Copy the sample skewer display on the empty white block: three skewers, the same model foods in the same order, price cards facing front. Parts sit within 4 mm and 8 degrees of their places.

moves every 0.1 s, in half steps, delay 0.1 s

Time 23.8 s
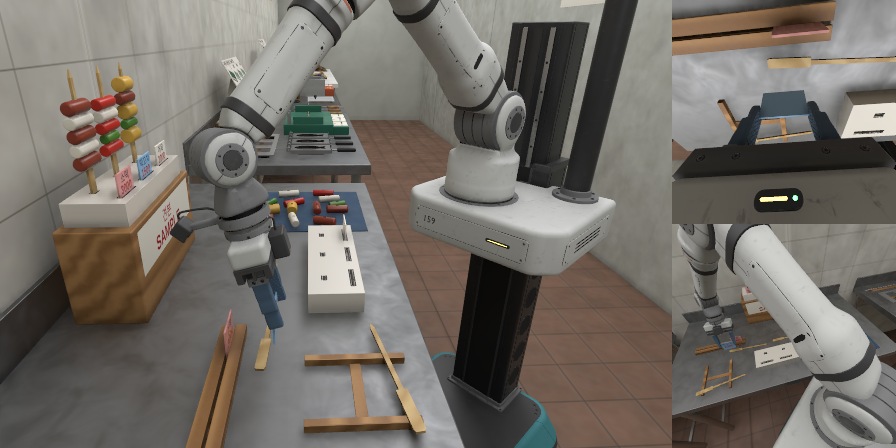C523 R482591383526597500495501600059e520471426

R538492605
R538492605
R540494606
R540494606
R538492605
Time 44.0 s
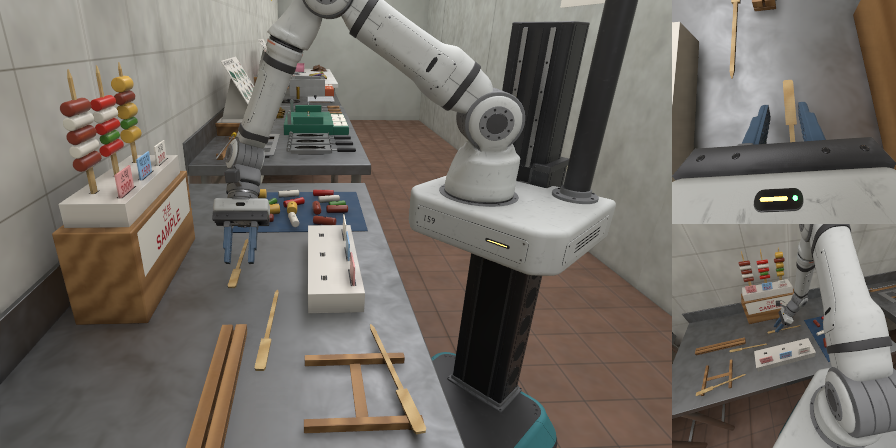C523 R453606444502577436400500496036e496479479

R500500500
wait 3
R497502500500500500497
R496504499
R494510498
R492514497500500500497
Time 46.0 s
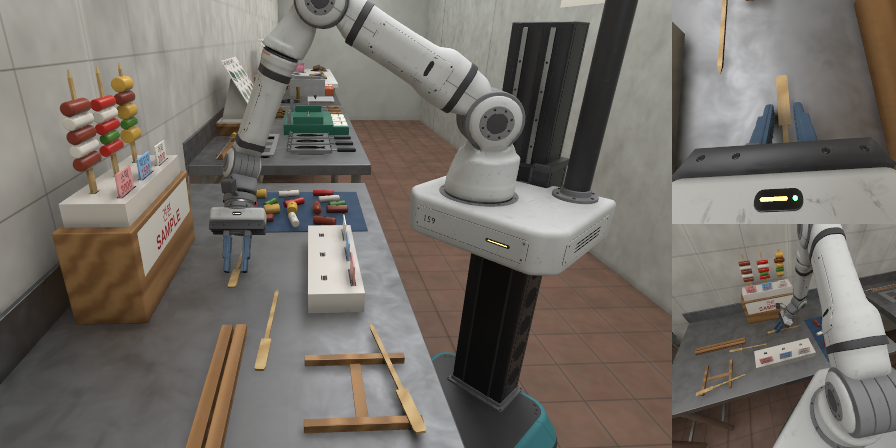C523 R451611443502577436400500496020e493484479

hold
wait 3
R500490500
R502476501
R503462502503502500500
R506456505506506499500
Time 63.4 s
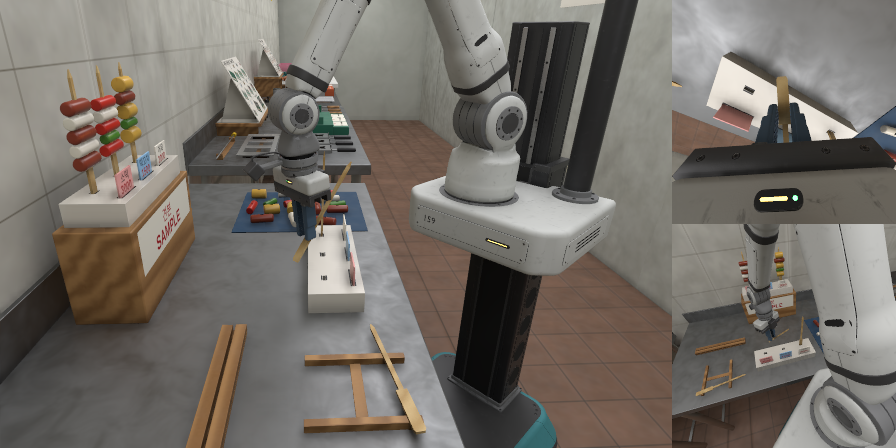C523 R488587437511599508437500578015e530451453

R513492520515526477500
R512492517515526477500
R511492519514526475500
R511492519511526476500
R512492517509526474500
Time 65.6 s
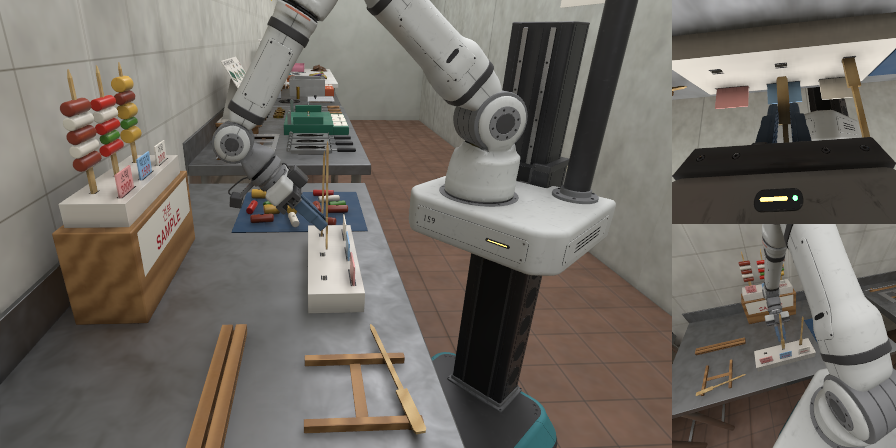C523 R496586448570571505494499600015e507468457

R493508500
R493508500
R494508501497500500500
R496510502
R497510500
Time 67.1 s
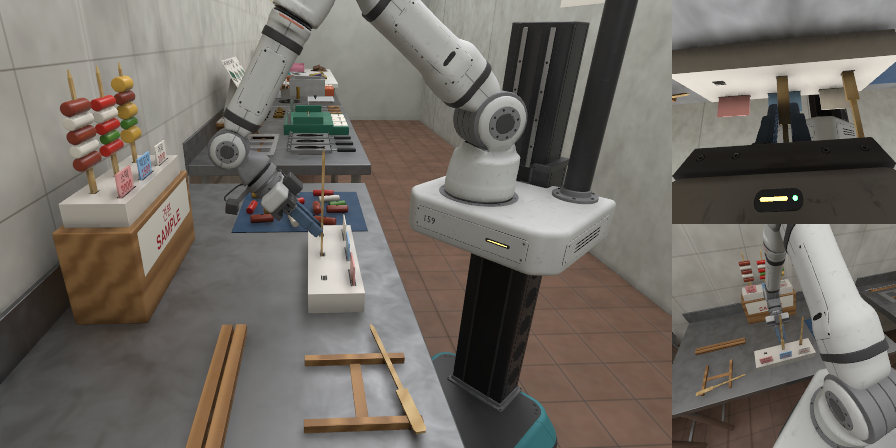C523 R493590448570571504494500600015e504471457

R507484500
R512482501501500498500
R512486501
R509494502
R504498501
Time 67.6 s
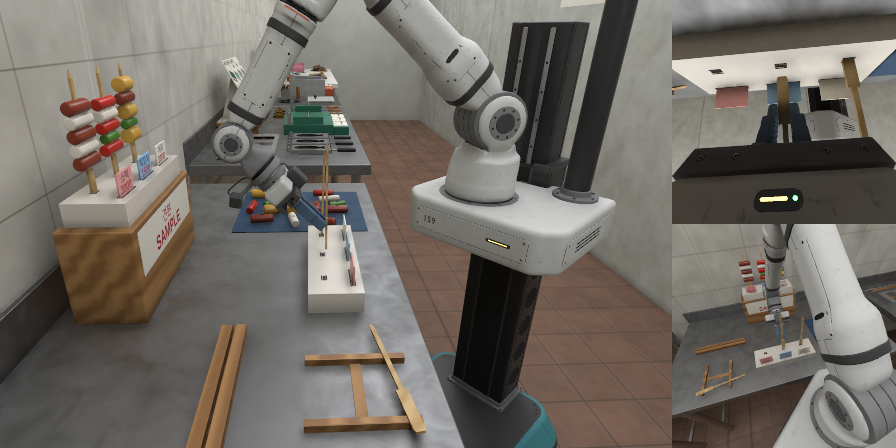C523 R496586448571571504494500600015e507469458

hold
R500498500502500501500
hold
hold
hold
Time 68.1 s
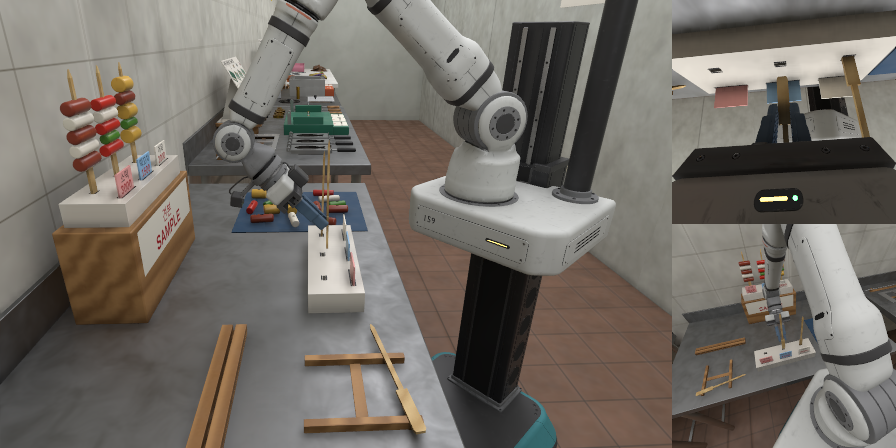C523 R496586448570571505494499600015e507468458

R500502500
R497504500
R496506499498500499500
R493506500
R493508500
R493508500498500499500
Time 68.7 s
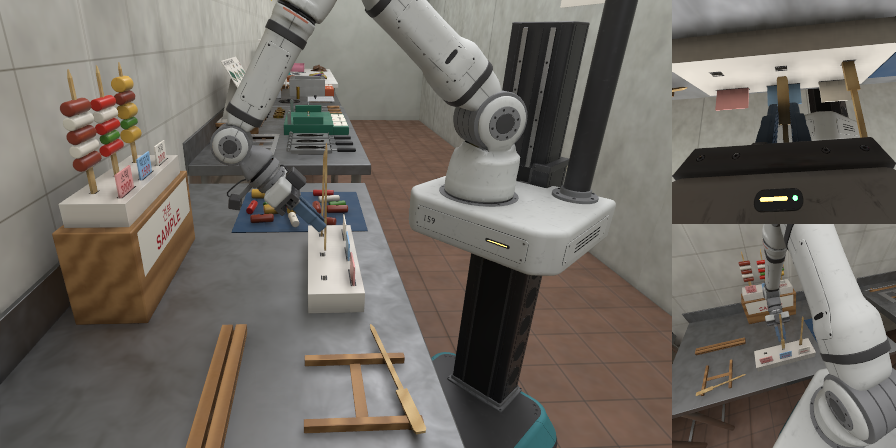C523 R495587448571570504494500600015e506469458

R494510501
R497510500
R498510499
R500510500
R500512500
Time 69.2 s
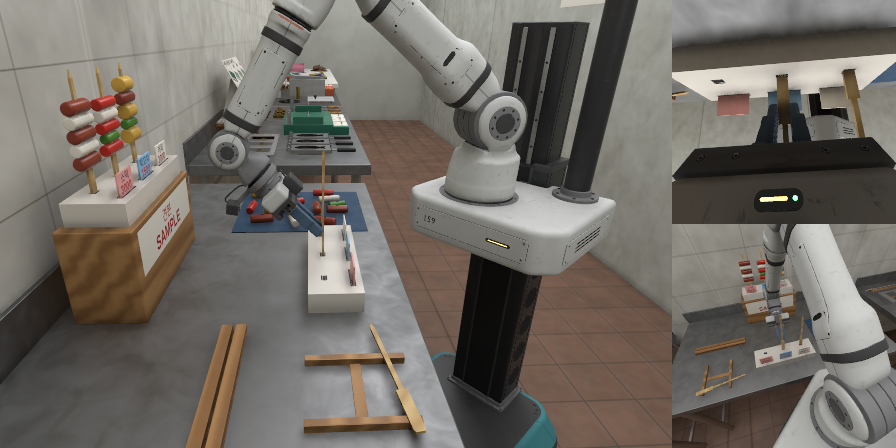C523 R494590448571570504494500600015e504472457

R500512500
R500510500
R500510500
R502510501
R500512500
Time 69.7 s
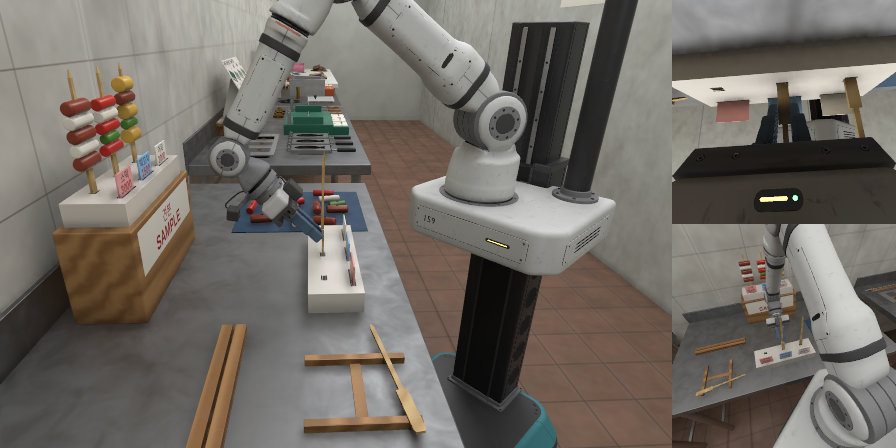C523 R494593448571570504494500600015e502474457

R500512500
R500512500
R500510500
R500510500
R500508500
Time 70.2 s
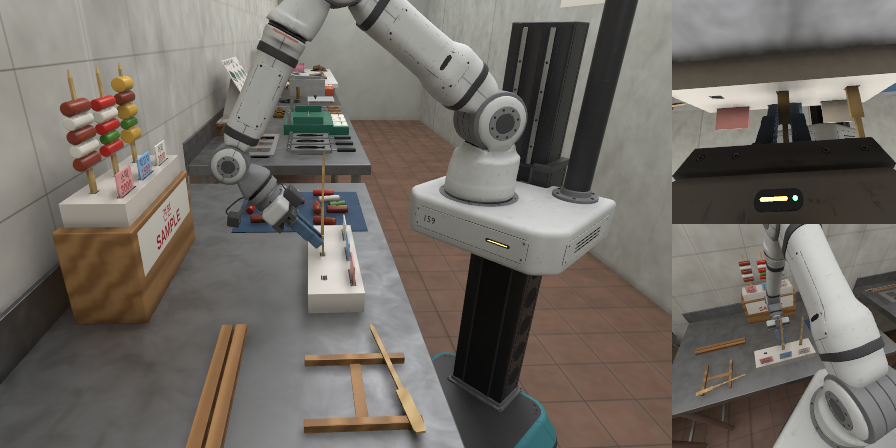C523 R494596448571570504494500600015e501476457

R500506500
R500500500
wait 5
R500500500500500500519
hold
hold
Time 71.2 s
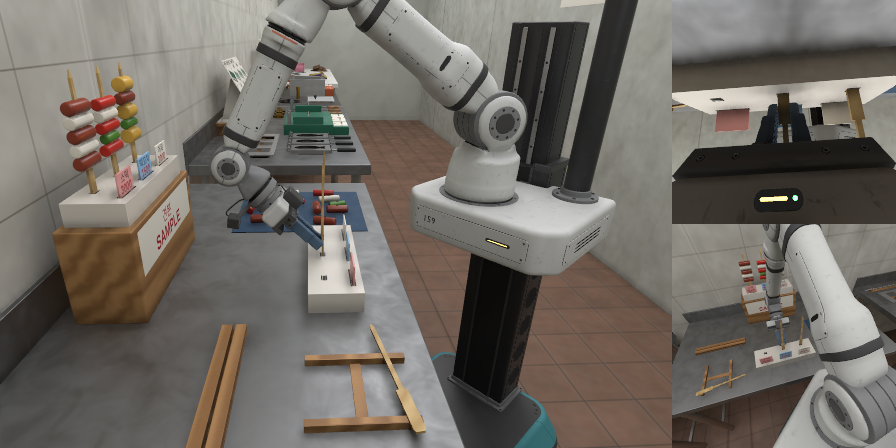C523 R494597448571570504494500600015e500476457

hold
hold
hold
hold
hold
R496490499
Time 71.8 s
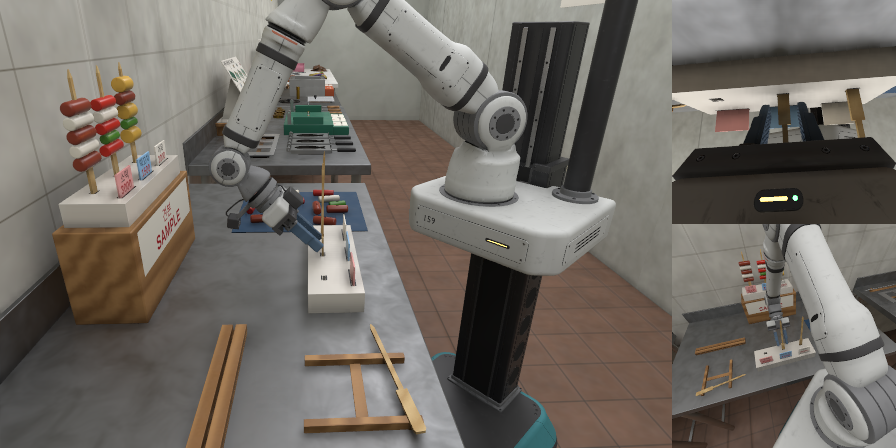C523 R494597448571570504494500600034e500476457

R488480499
R480472497500498503500
R472468494500492507500
R475474486499484512500
R481486483498478516500
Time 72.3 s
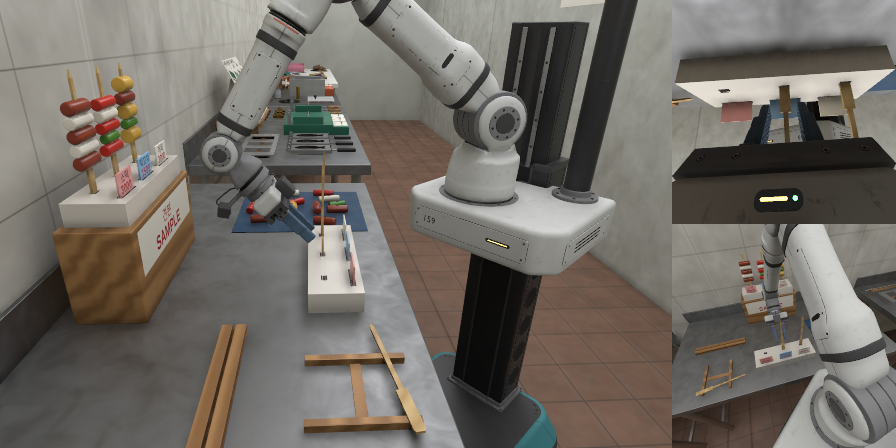C523 R489591447569573507490500599034e502474456

R486496479496474522500
R491502478495472524500
R493504477495470524500
R492506474492470524500
R491506473490470523500
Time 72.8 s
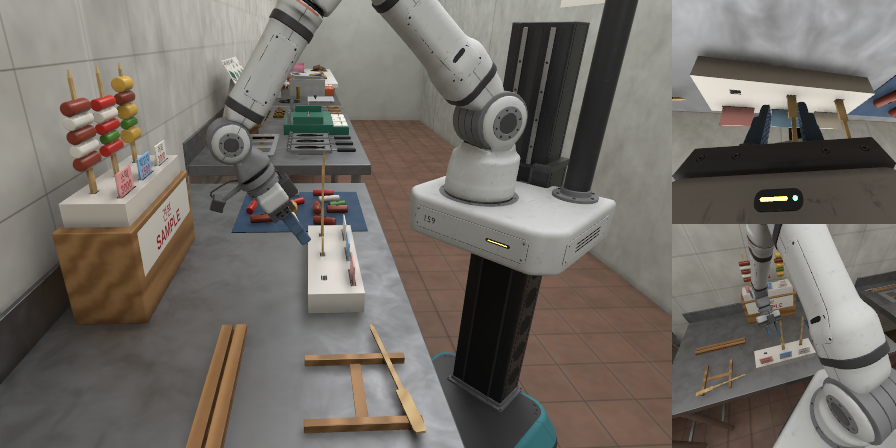C523 R486590441549585518465500594034e510467450

R495504471490472523500
R501504463487472523500
R508504456486470522500
R517504448485470519500
R526506439485470519500
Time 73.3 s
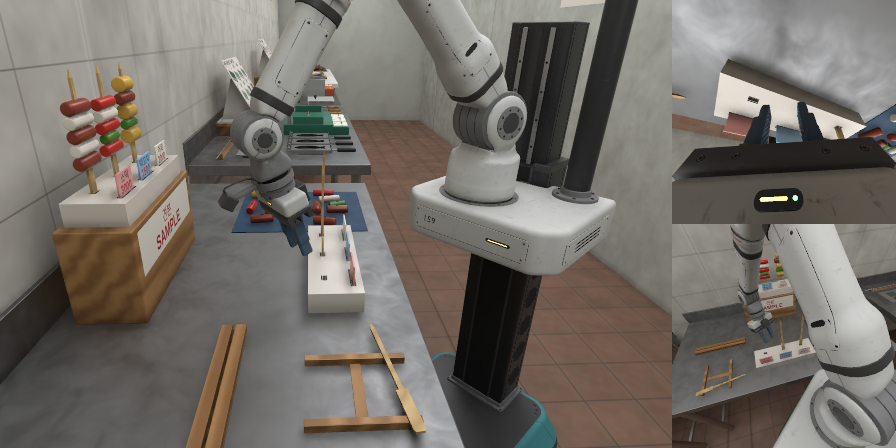C523 R486592431525595518441500580034e519461445

R530506435484470518500
R531504433481472518500
R531506433479472517500
R532506432481470515500
R532504432479470514500
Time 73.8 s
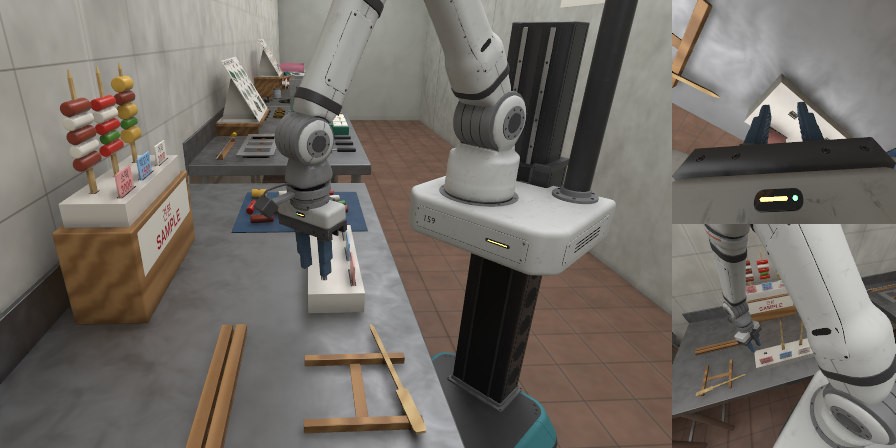C523 R494594414506600507421500561034e529456439

R532504432477472513500
R534504433479472511500
R535504431479470511500
R536504430476470509500
R535502431475470506503
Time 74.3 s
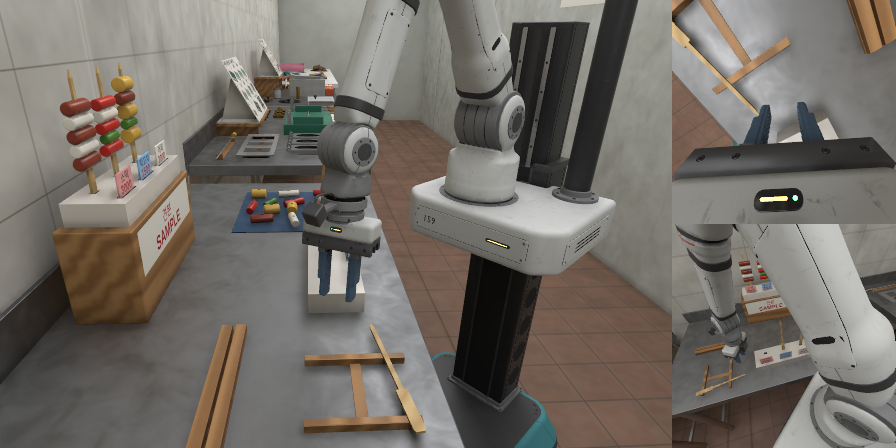C523 R503595395495599487407500537034e537455434

R532502439479474504500
R530502445482478504500
R527500448482478504500
R529500446480476503500
R529500442479474501500
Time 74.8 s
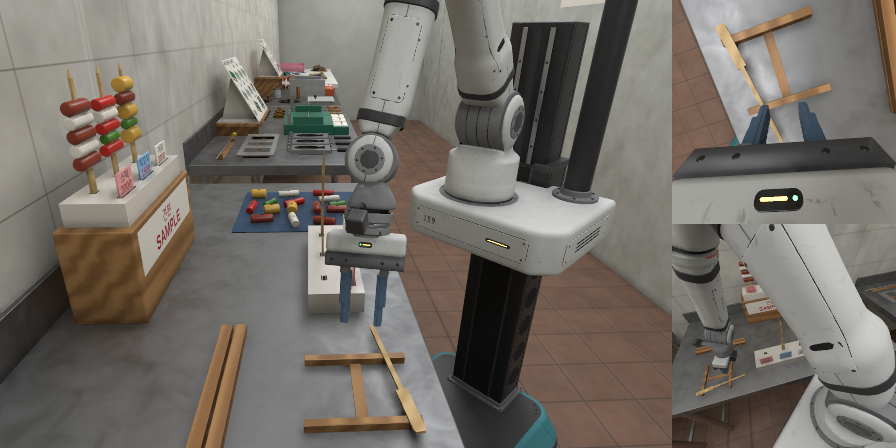C523 R512596379496595468401500515037e540456429

R534500436476474502500
R537500432474472501500
R537504435474472501500
R533510440478474499500
R528520453484480498500
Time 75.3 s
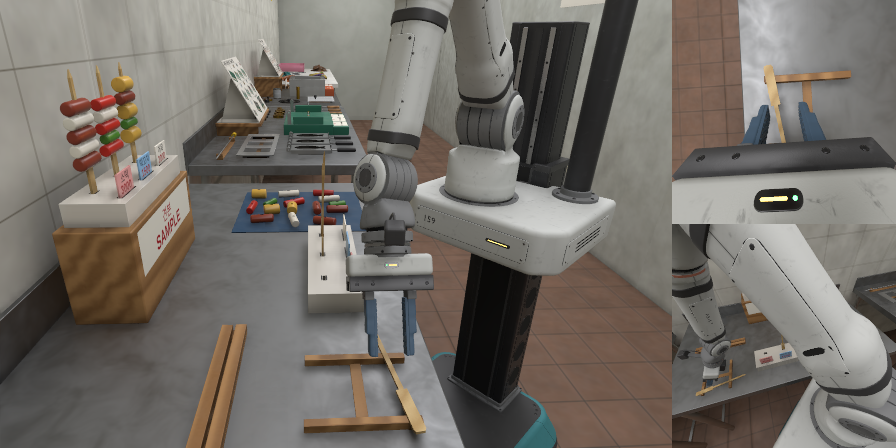C523 R521597363505586449401500490037e540460422

R519530469487486497500
R509530484
R502524497
R502512501
R500504500500498500500
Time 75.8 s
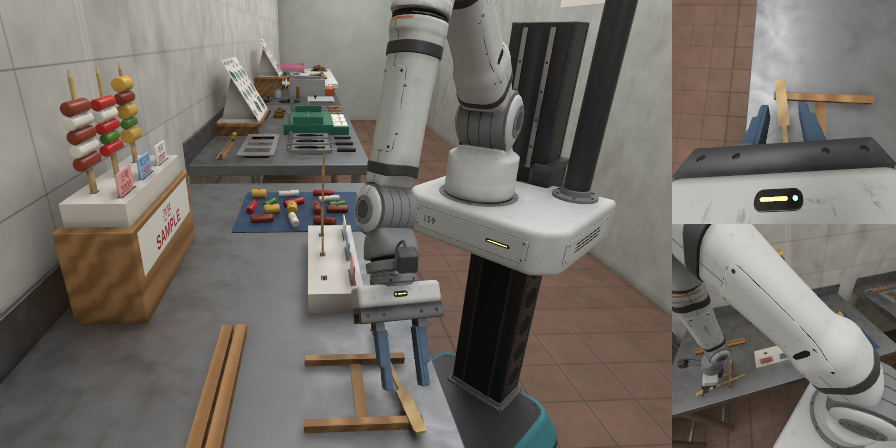C523 R524604357511582444402500481037e536467415

hold
hold
R502504501500500500496
R503510502500500500493
R503516502500498500500
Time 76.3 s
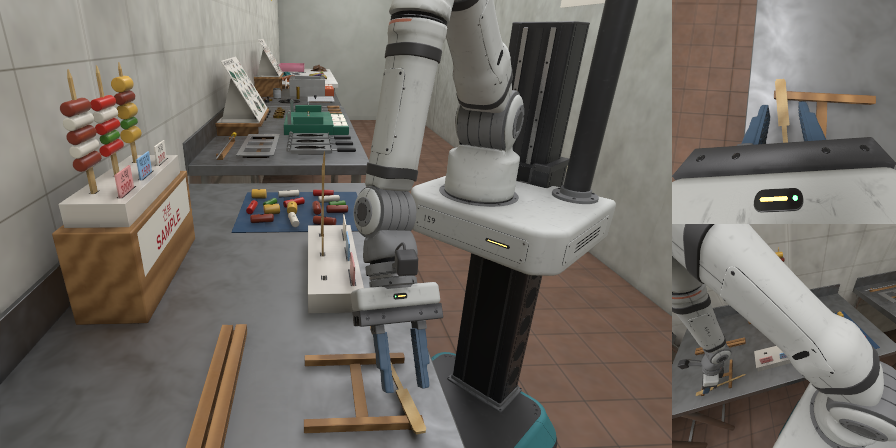C523 R525605357511582444402500481033e536468415

R503518502
R503516502
R502510501
R500504500
hold
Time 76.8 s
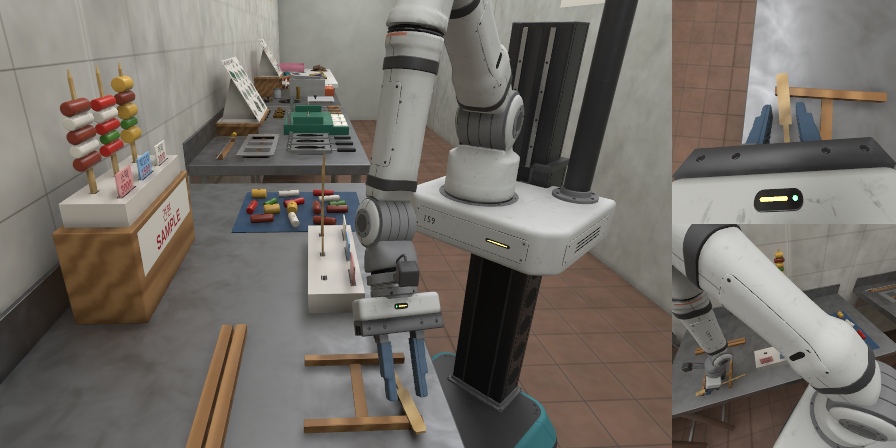C523 R525608357512582444402500480030e534471412

hold
R500500500499500502470
hold
hold
hold
hold
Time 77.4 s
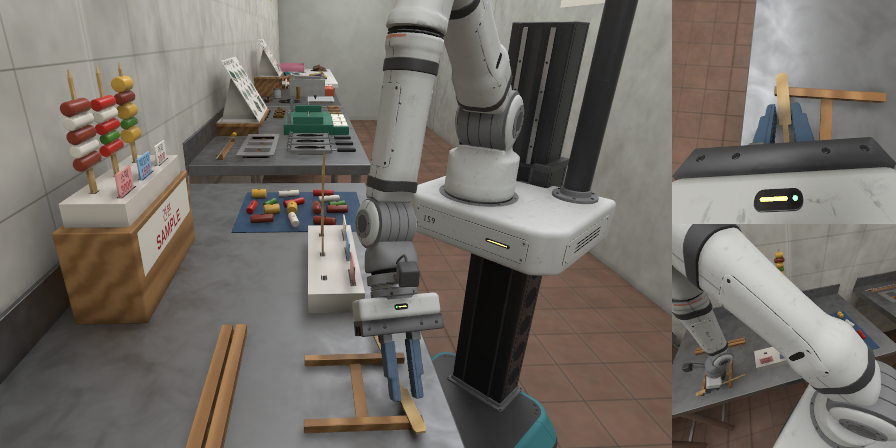C523 R525608357511582443402499480016e534471412

hold
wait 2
R500488500
R500476503
R497462510503502500500
R489456521507506500500
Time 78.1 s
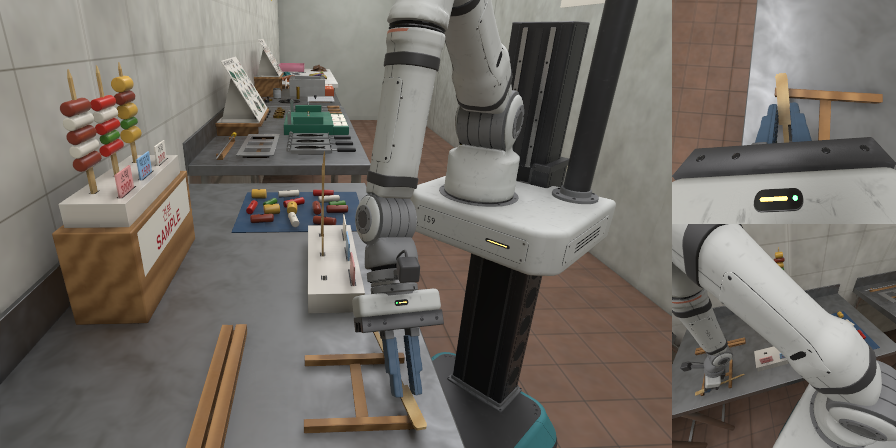C523 R525606357511582443402499480015e535469414

R478458539512514501500
R469464557516520502500
R464474570522524501500
R460482578526526502500
R460486575524526501500
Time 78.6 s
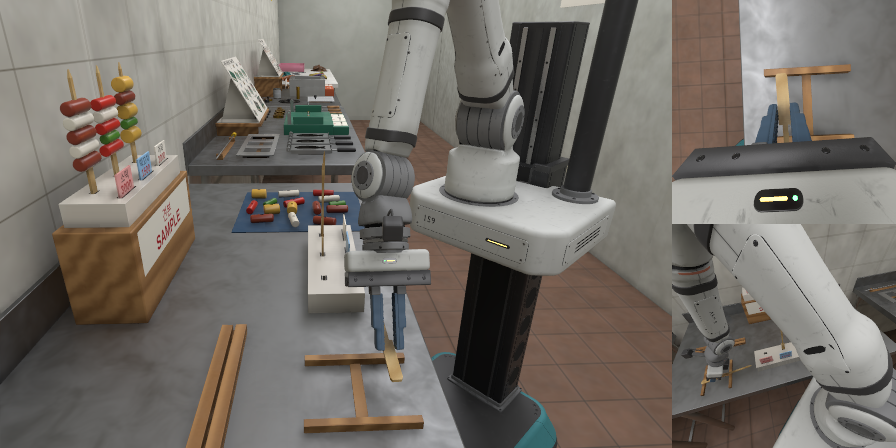C523 R519596369503588453400500494015e539458425

R464486570523524500500
R467488566521522499500
R470490562520520497500
R472490559518520496500
R471490561521522496500
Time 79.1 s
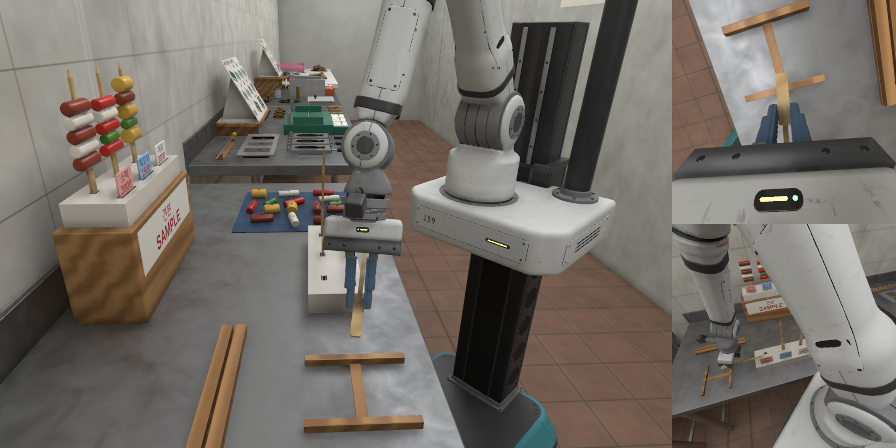C523 R509592388496596471401500515015e541453435

R471490564524526495500
R475492559525528494500
R481492548526528492500
R485494536526528489500
R491496528524528488500
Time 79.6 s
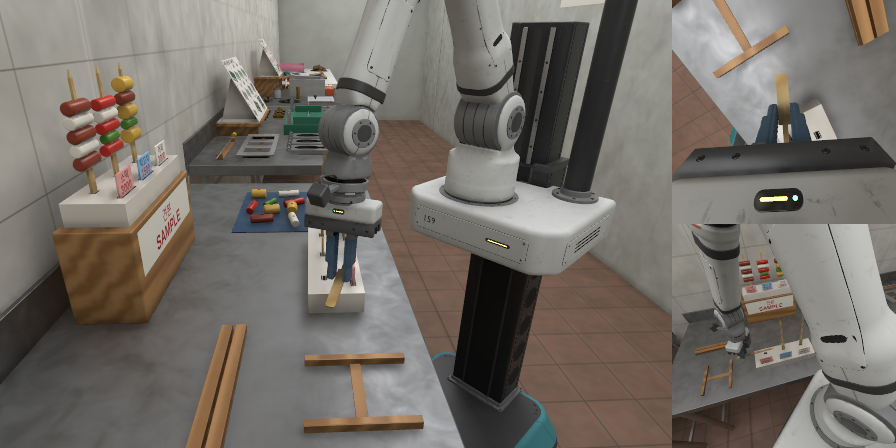C523 R503589403497600492407500538015e540451439

R493496525523528487500
R496496522523528487500
R496496522521528486500
R497496523521528483500
R497494523521528483500
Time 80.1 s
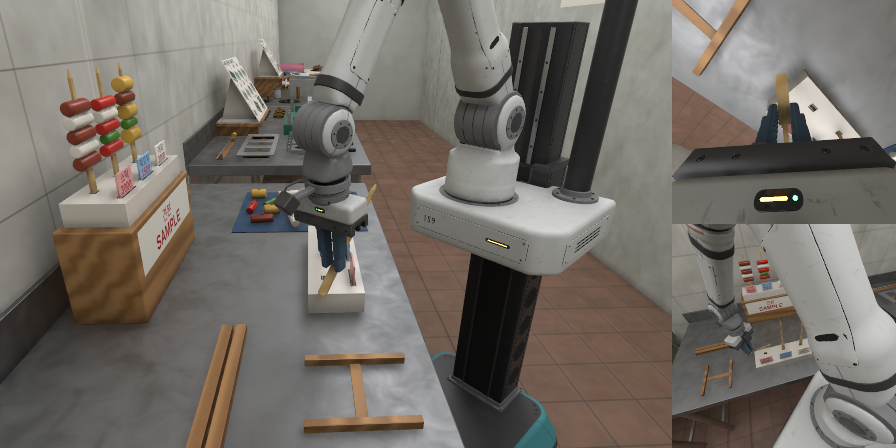C523 R501588410509599513420500560015e536454437

R497494520519528482500
R497494520517526481500
R497494520517526481500
R498492519516528479500
R498492519514528478500
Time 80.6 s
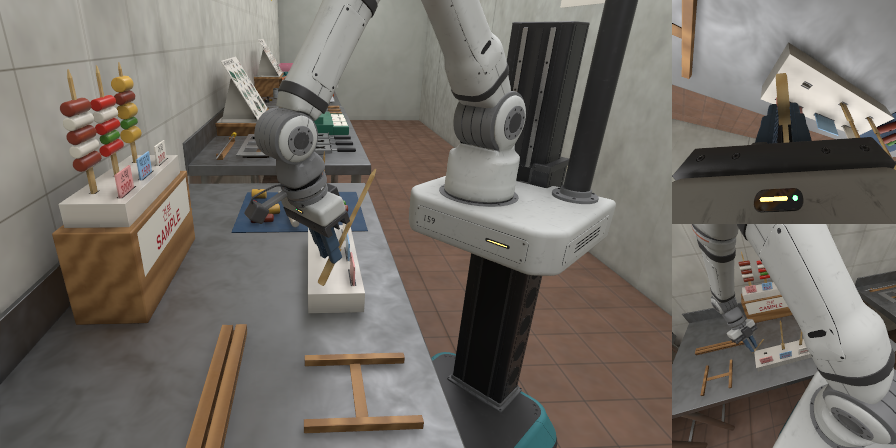C523 R500587415531592524438500579015e528459436

R498494519514528478500
R497494518511528479500
R498492516510528477500
R498490516508528476500
R498492516509528474500
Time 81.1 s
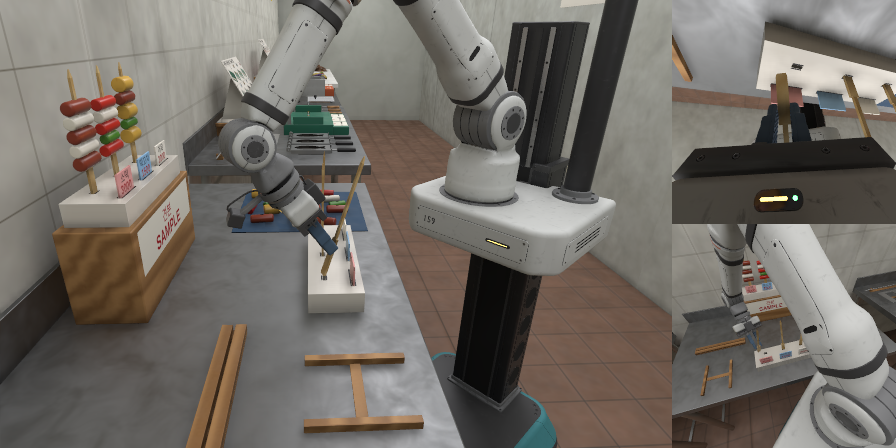C523 R499584420555580523461500592015e518465437

R496492515508526476500
R496494515505526476500
R497496513504526475500
R497502510503522480500
R498510509502518484500
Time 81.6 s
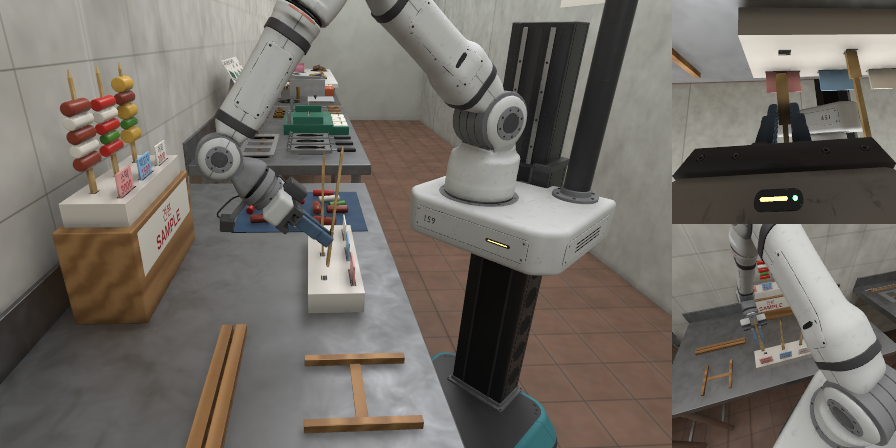C523 R498583424576564511485500599015e508473442

R501516506500512490500
R500518503
R500514500501500498500
hold
hold
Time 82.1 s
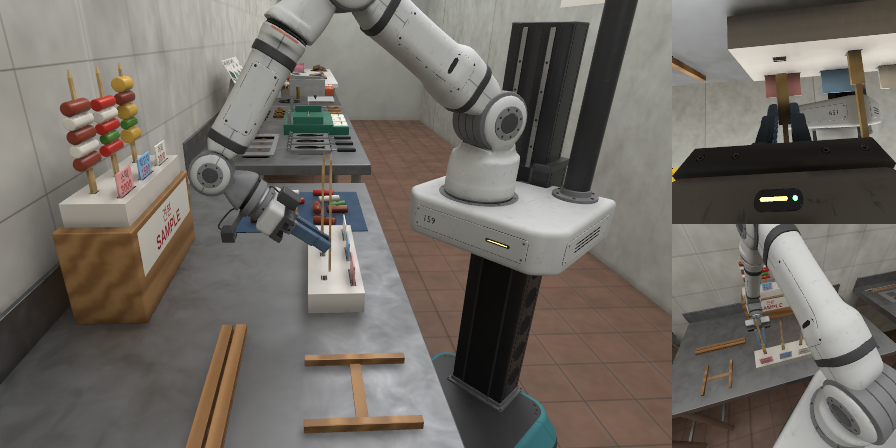C523 R498586425582557505494500600015e503478443

hold
R499500502
R497502500
R494504501
R493506500
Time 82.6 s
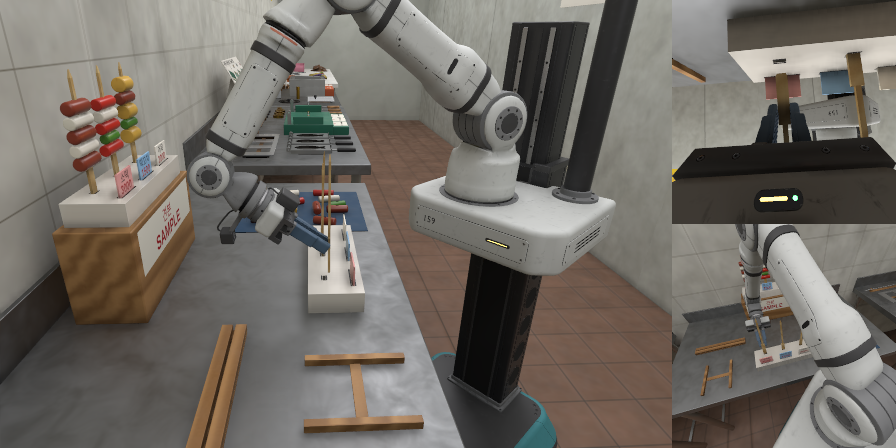C523 R497587425582557505494499600015e502479443

R493506500
R493508500
R494508501499498502500
R494508501
R497510500
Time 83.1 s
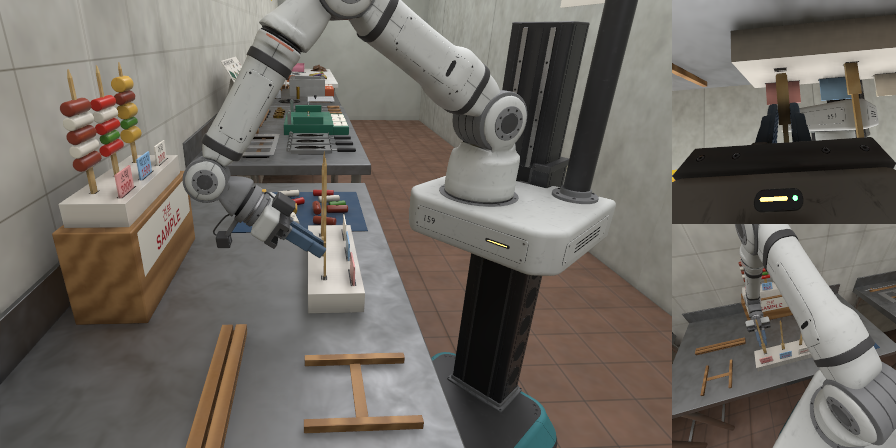C523 R496589425581558506493500600015e501481443

R500510500
R500510500
R500510500
R500512500
R500512500
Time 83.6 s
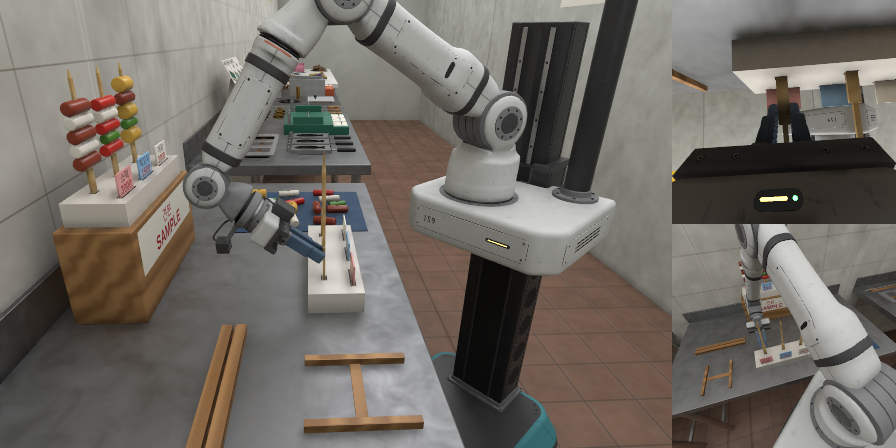C523 R495591425581558506493500600015e500483442

R500510500
R500510500
R502510501
R502510501
R500510500
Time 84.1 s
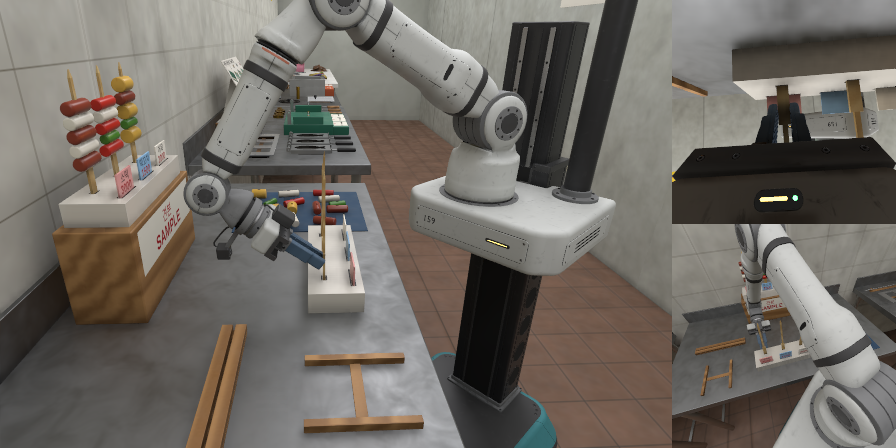C523 R495595425581558506493500600015e499485442

R500512500
R500510500
R500506500
R500504500
hold
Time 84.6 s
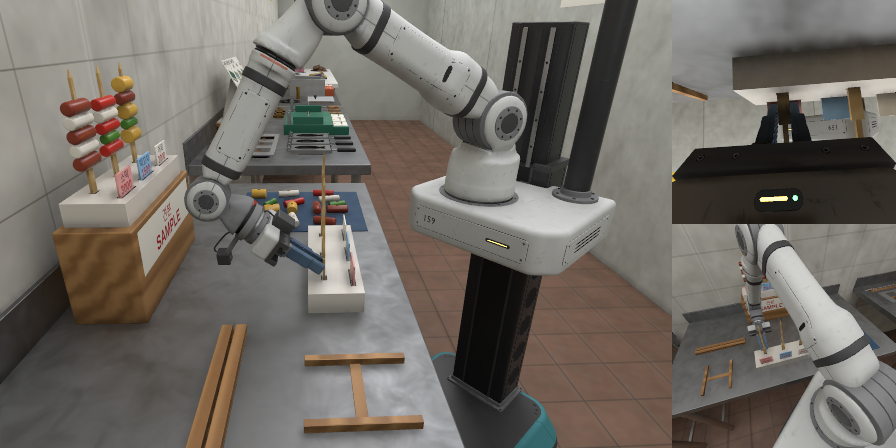C523 R495597425581558506493500600015e498487442

R500500500
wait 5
R502500501500500500519
hold
hold
hold
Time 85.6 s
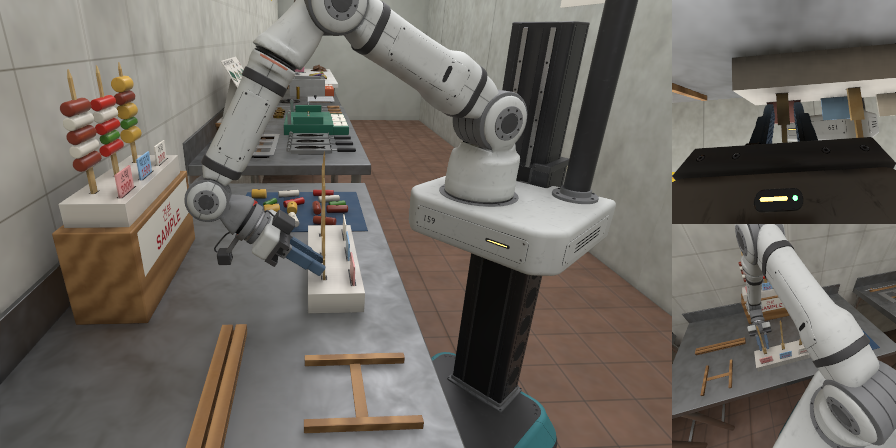C523 R495597425581558506493500600029e498487442

hold
hold
hold
hold
hold
